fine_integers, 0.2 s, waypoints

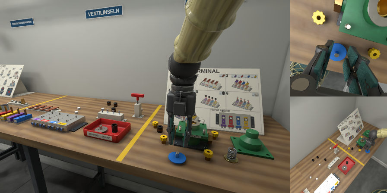R 721 -119 72, 0 1 -100, 17 -99 -1, 32. Base. Camera 308 -229 321, 84 48 -26, 49 -87 -1
72069,-11935,7190,-31246,-2627,-61,3214,0,0,0

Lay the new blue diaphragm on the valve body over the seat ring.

71404,-11771,5866,-31228,-2624,-23,3214,-18,0,3
